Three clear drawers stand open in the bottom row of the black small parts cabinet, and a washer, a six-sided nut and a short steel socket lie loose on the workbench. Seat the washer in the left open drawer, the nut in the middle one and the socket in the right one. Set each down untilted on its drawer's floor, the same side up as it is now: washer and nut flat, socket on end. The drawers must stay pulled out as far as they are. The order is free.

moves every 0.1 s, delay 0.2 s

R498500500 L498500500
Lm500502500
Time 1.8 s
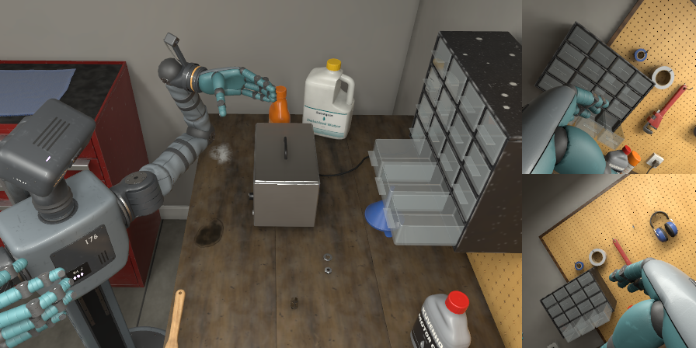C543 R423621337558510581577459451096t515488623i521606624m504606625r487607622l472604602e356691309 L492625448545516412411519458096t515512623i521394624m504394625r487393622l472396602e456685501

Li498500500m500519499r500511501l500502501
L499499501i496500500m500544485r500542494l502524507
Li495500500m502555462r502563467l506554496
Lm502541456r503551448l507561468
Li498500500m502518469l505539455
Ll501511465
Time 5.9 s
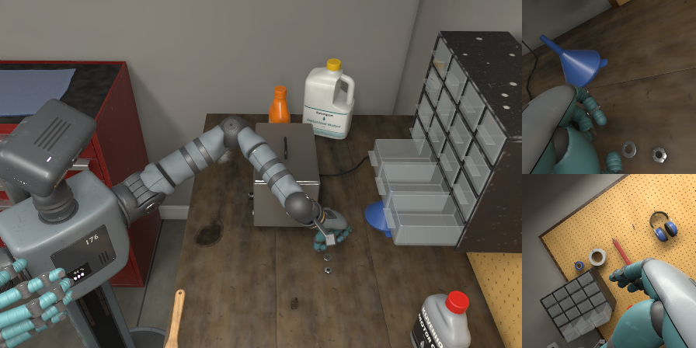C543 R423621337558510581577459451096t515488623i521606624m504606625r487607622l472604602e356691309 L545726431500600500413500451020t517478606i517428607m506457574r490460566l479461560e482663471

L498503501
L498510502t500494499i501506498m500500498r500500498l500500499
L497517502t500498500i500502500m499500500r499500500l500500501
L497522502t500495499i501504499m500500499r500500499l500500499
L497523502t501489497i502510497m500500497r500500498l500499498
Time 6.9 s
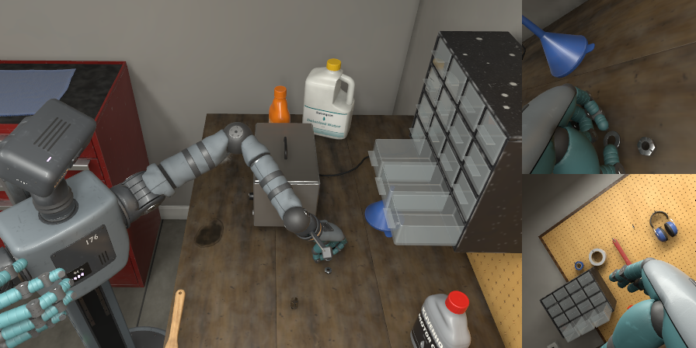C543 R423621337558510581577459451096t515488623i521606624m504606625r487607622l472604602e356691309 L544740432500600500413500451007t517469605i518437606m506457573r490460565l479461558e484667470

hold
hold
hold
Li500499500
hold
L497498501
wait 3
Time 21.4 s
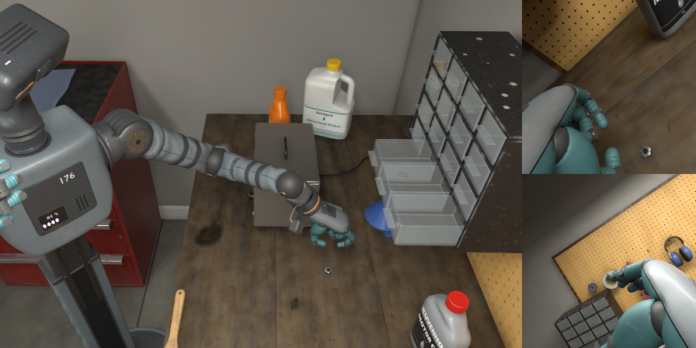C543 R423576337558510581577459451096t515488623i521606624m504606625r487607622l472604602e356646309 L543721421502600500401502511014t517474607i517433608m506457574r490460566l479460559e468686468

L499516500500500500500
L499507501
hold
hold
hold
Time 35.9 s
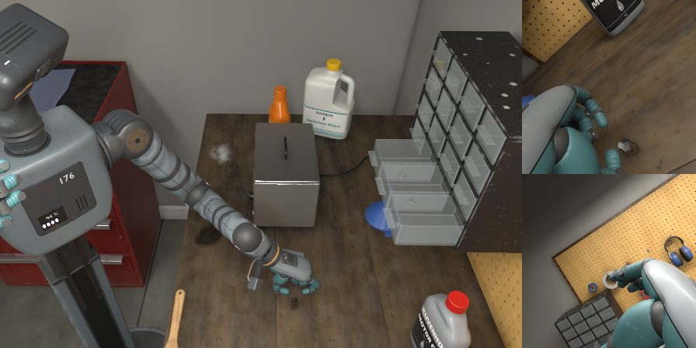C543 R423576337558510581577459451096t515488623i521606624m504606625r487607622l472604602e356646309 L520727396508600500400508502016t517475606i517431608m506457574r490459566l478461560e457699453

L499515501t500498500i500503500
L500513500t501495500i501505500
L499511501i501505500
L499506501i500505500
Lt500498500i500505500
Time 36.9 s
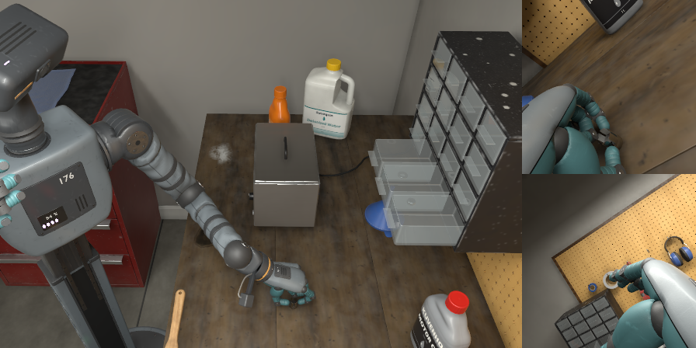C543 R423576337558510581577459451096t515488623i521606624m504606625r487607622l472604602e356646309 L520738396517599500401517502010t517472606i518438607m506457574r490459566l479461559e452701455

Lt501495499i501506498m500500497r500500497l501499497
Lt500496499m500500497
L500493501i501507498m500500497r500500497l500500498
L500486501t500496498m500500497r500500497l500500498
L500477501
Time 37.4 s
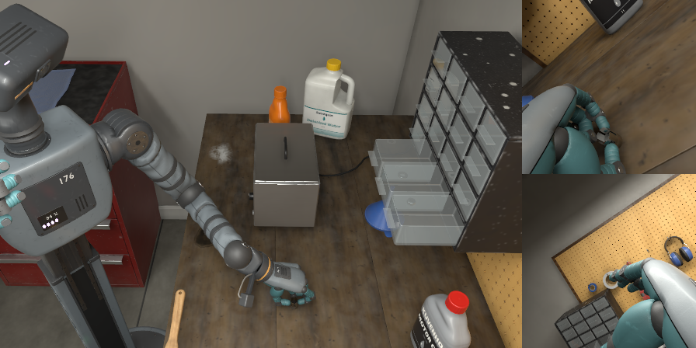C543 R423576337558510581577459451096t515488623i521606624m504606625r487607622l472604602e356646309 L519738396517599500401517502007t518469606i518438607m506457568r490460561l480460554e452701455

L500468501500500499500m500500497r500499497l500499498
L502458501500500497500
L505450502500500495500e517492496
L509447502500500492500m500499499r499499499l500499499e520490496
L512448503499500490500e519490495
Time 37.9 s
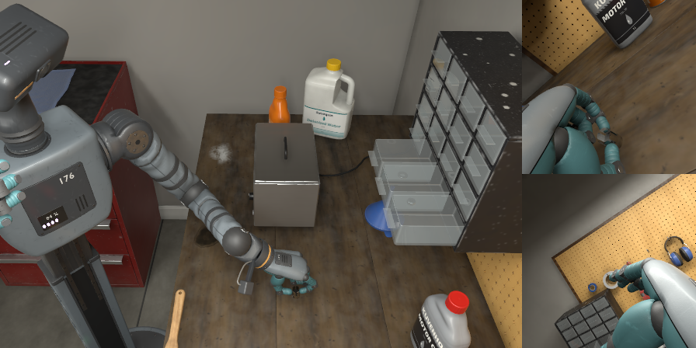C543 R423576337558510581577459451096t515488623i521606624m504606625r487607622l472604602e356646309 L521721396520598500402520502007t518469606i518439608m507457564r491459557l479460552e457698454

L514449503499500488500e518489495
L514449503500500488500m500499499r500498499l500499500
L514449503500500488500
L514449503500500488500
L515449503499500488500
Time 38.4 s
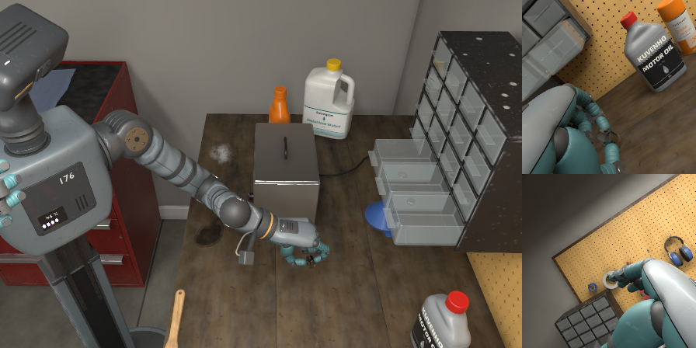C543 R423576337558510581577459451096t515488623i521606624m504606625r487607622l472604602e356646309 L528695397537593499407537502007t518469606i518439608m506455563r490458556l478459551e465693453

L517449503499500488500
L522453503500500492500e523478491
L529457503
L538463502500500503500
L544470502500500508500
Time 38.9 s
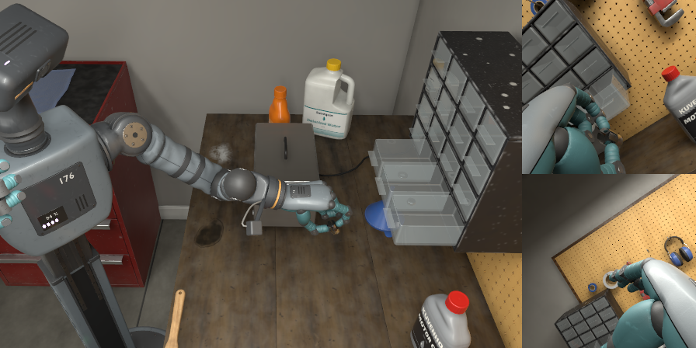C543 R423576337558510581577459451096t515488623i521606624m504606625r487607622l472604602e356646309 L540665398555583499417555502007t518469606i518439608m506455563r490457556l478458551e479681447

L546480502500500513500
L545489502500500515500
L540495501500501515500
L534498500500501514500
L527500500500500512500
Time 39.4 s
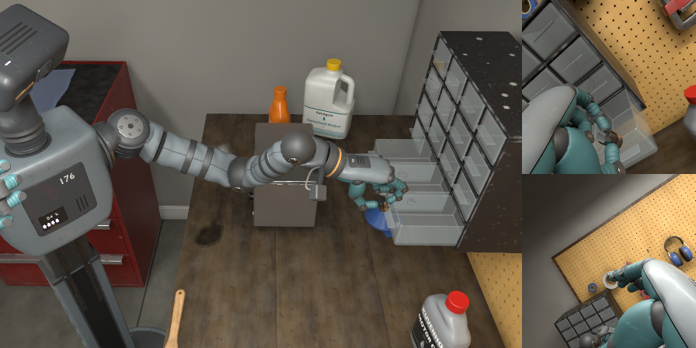C543 R423576337558510581577459451096t515488623i521606624m504606625r487607622l472604602e356646309 L564653399537593500407537502007t518469606i518439608m506455563r490457556l478458551e490661434

L520501500500500509500
L512501500500500505500
L504500500500500502500
hold
hold
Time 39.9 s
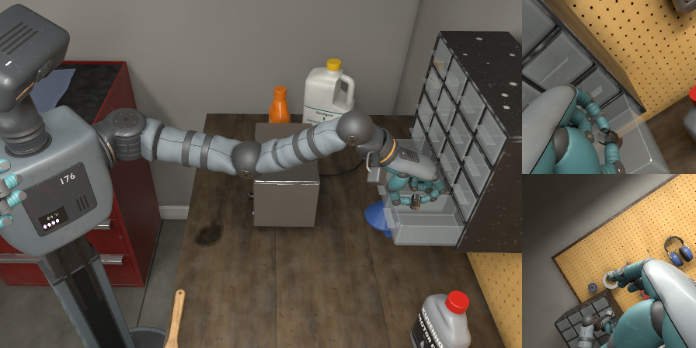C543 R423576337558510581577459451096t515488623i521606624m504606625r487607622l472604602e356646309 L576653399519598499402519502007t518469606i518439608m506455563r490457556l478458551e492646427

hold
hold
hold
L497501500
L496501500
hold
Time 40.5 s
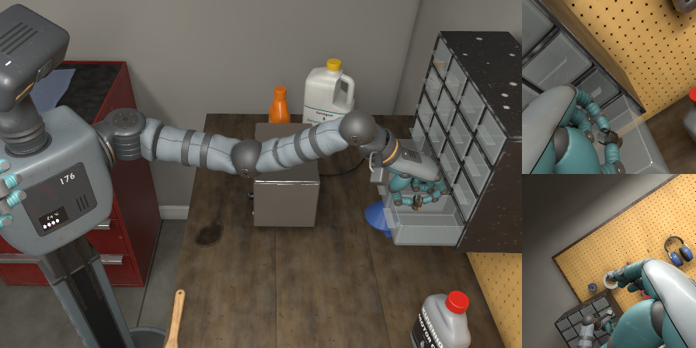C543 R423576337558510581577459451096t515488623i521606624m504606625r487607622l472604602e356646309 L576653399519598499402519502007t518469606i518439608m506455563r490457556l478458551e492647427

hold
hold
L501506501
L505514501500500501500
L508519501
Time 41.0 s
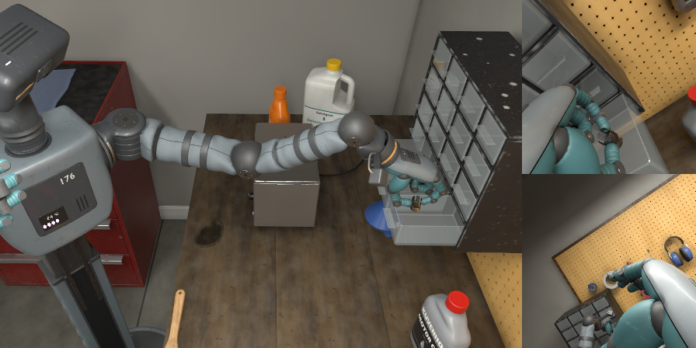C543 R423576337558510581577459451096t515488623i521606624m504606625r487607622l472604602e356646309 L576655399519598499402519503007t518469606i518439608m506455563r490457556l478458551e492647427

L511519500500500501500
L513520500
L513518500t499496498
L509518500
L504518501
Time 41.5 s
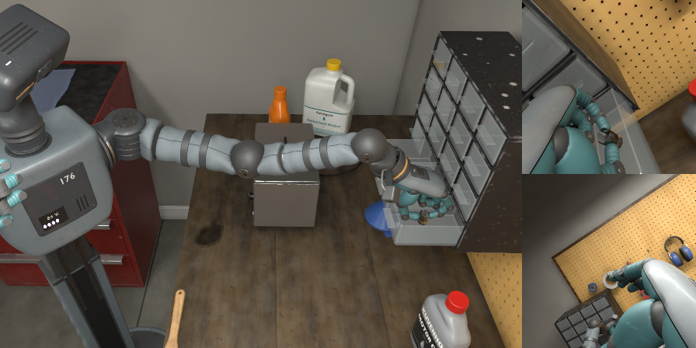C543 R423576337558510581577459451096t515488623i521606624m504606625r487607622l472604602e356646309 L583666399517599499401517502007t518469607i518439608m506455563r490457556l478458551e492644425

L501516501
L500513501
L498510501
L497506501
L497502501
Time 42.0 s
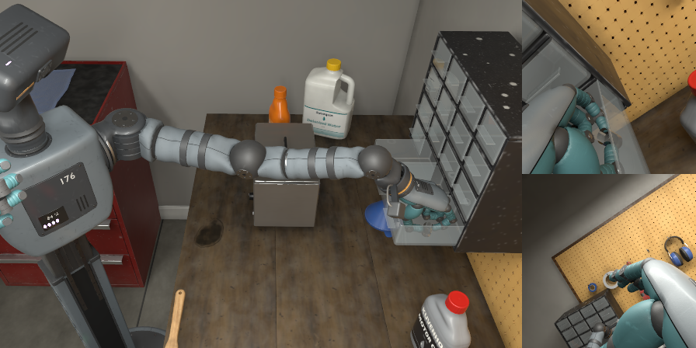C543 R423576337558510581577459451096t515488623i521606624m504606625r487607622l472604602e356646309 L585674398517598499402517502007t517469607i518439608m506455563r490457556l478458551e491645424

hold
L496500501
hold
hold
hold
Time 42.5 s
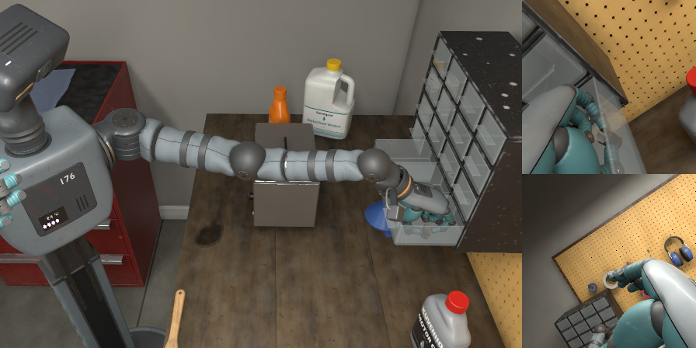C543 R423576337558510581577459451096t515488623i521606624m504606625r487607622l472604602e356646309 L585675398518598499402518502007t517469607i518438608m506455563r490457556l478458551e491645424

hold
L496500502
hold
L496500502
hold
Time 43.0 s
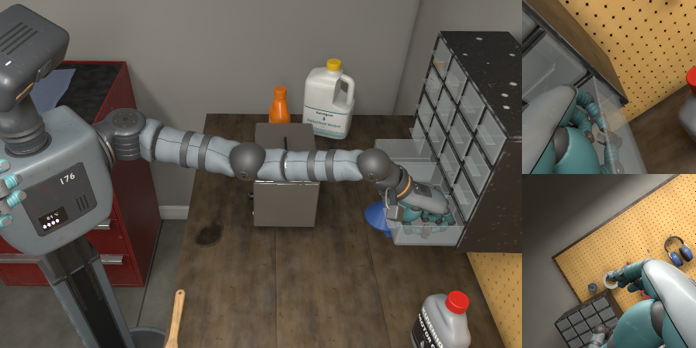C543 R423576337558510581577459451096t515488623i521606624m504606625r487607622l472604602e356646309 L585675399518598499402518502007t517469607i518438608m506455563r490457556l478458551e491646425

hold
L497499501t500497499i501505498
Lt500499499i500502499
Lt500501500i500499500
Lt500502500i500499500
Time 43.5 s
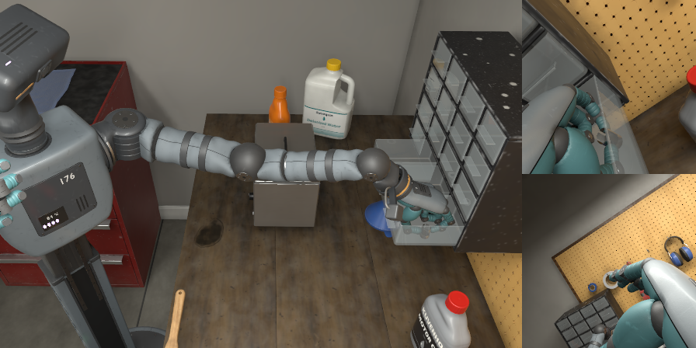C543 R423576337558510581577459451096t515488623i521606624m504606625r487607622l472604602e356646309 L585675399517598499402517502008t517469607i518438608m506455563r490457556l478458551e491647425

Lt500502500i500499500
Lt500503500i500498499
L497499501t499506501i499494499m500501502r500501501l500501501
Lt499504500m500501506r500501502
Lt500502499r500502506l501502505
Li500499500m500500506r500501504l501501503
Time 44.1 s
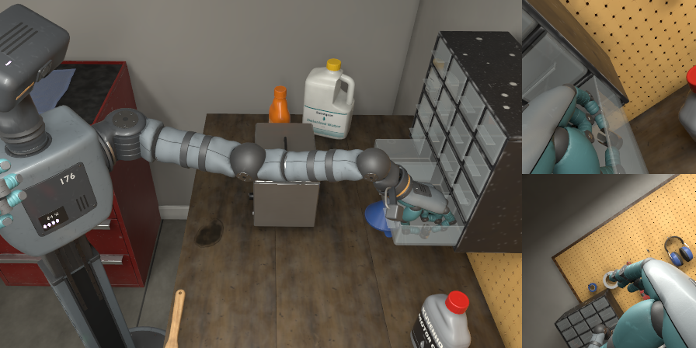C543 R423576337558510581577459451096t515488623i521606624m504606625r487607622l472604602e356646309 L585675399517598499402517502016t517475607i517433607m506456564r490457556l478459551e491647425

Lm500500506r500502506l501501506
Lr500501505
Lm500500503l500501504
L497498501
Lr500500501
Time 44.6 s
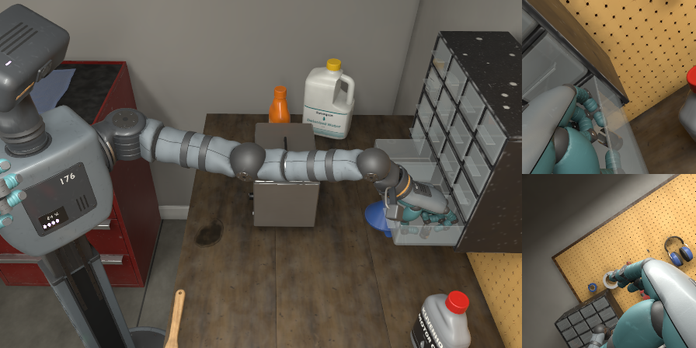C543 R423576337558510581577459451096t515488623i521606624m504606625r487607622l472604602e356646309 L585675399517598499402517502017t517476606i517431607m506456573r490460564l479460558e491647425

hold
hold
L496490501
L494480500
L487474500501500500500
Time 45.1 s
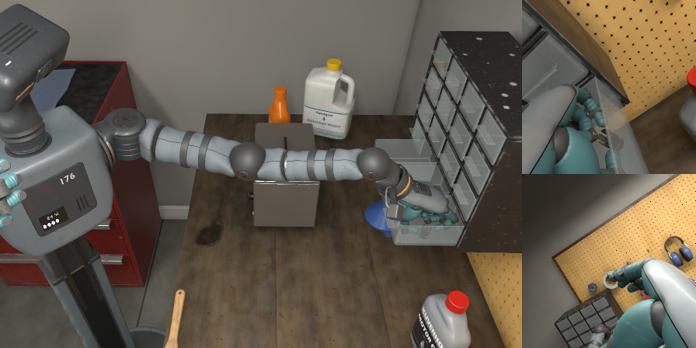C543 R423576337558510581577459451096t515488623i521606624m504606625r487607622l472604602e356646309 L585673399517598499402517502017t517476606i517431607m506456574r490460566l478461559e492645425

L480471501
L474470502
L468472501499500499500t499507501i499497500
L466480501499500494500t498511501i499491500
L466490502500500492500t498514508i498487508
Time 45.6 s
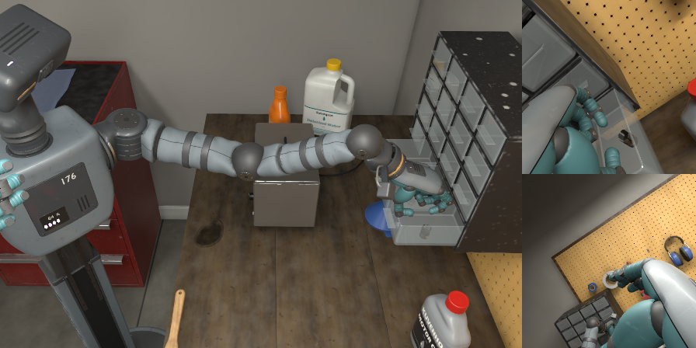C543 R423576337558510581577459451096t515488623i521606624m504606625r487607622l472604602e356646309 L575658399519598500402519502017t517476606i517430607m506456574r490460566l478461559e492650428

L466495502500500491500t499515514i499484516
L461495502500500488500t499515516i499486516e492530520
L455495502499500486500t501517510i500484508e490529522
L453494503499500486500t503518503i501489502
L456495502500500487500t501513500i500488499
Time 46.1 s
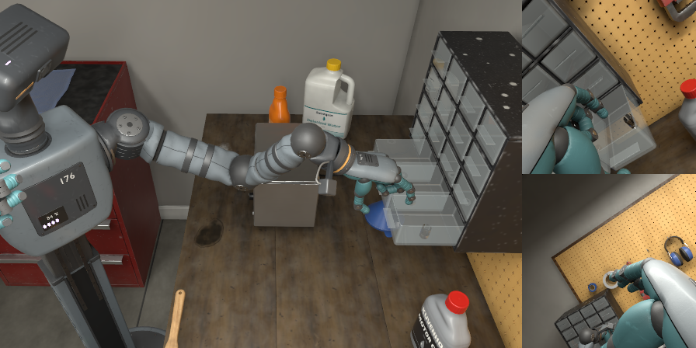C543 R423576337558510581577459451096t515488623i521606624m504606625r487607622l472604602e356646309 L556653399539592499408539502053t515499623i515406625m506456574r490460566l478461559e488667438

L466496501500500490500t499507499
L477497501500500493500i500496499
L489499501
hold
L499500501
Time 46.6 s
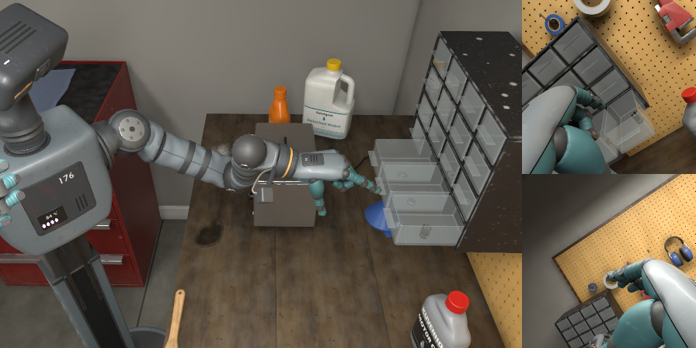C543 R423576337558510581577459451096t515488623i521606624m504606625r487607622l472604602e356646309 L541651400555584499416555502071t516512623i515394623m506456574r490460566l478461559e484674444

hold
hold
hold
hold
hold
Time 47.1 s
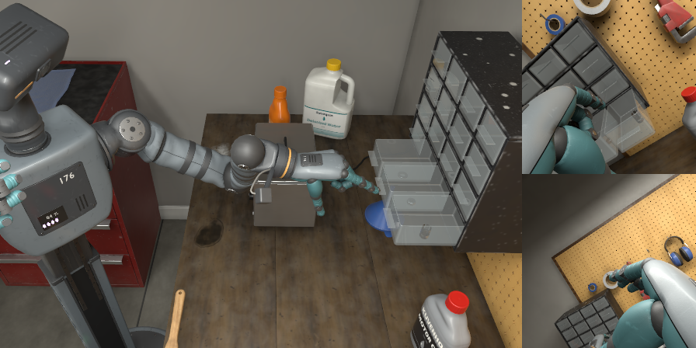C543 R423576337558510581577459451096t515488623i521606624m504606625r487607622l472604602e356646309 L541651400554584499416554502071t516512623i515394624m506456574r490460566l478461559e484674444

hold
hold
hold
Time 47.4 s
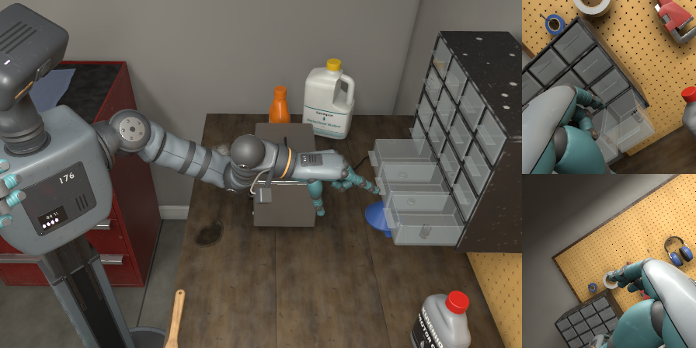C543 R423576337558510581577459451096t515488623i521606624m504606625r487607622l472604602e356646309 L541651400554584499416554502071t516512623i515394624m506456574r490460566l478461559e484674444

hold
hold
hold
hold
hold
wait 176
done
